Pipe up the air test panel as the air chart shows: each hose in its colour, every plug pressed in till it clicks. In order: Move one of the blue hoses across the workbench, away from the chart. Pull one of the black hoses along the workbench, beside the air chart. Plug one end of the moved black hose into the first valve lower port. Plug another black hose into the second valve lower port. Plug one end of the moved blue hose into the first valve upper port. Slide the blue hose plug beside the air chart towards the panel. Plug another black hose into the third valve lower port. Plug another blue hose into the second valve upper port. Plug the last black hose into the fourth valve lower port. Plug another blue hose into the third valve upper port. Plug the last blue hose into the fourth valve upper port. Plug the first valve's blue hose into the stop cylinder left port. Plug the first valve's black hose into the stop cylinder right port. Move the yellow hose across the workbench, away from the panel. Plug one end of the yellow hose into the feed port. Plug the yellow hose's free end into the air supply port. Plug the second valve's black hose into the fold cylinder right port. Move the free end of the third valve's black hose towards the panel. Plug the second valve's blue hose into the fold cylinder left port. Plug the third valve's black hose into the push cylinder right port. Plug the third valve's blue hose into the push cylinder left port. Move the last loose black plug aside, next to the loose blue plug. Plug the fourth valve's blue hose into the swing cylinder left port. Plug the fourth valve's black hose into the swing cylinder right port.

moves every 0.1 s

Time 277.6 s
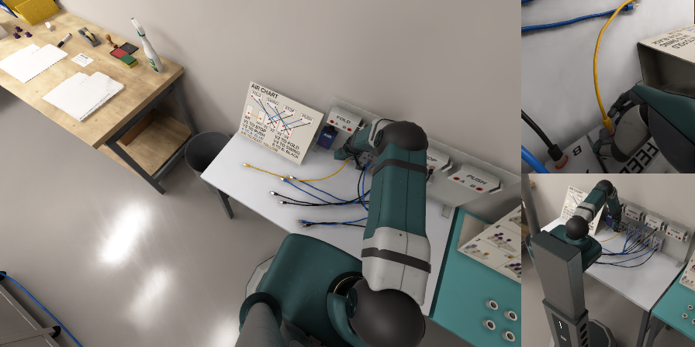C564 R611730383567572516428560535013t518527606i518567608m506543574e582602320

R487485485500499500500i499500500m500500501
R482478483501500501500
R478475482502503502500
R471479485504510505500
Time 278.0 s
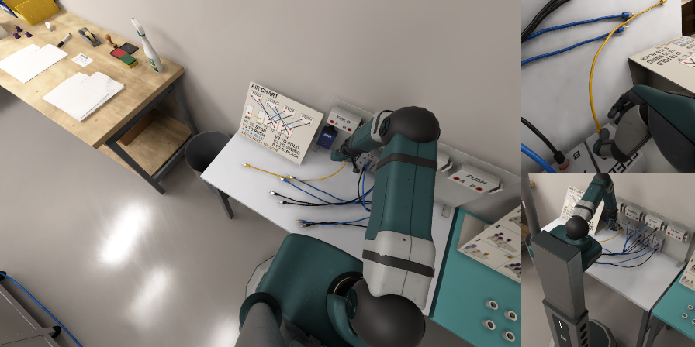C564 R602720376566573516428557539013t518527606i517567608m506543574e579589318

R466487490506516508500
R462495495508521510500
R461499498510524512500
R459503498510525514500
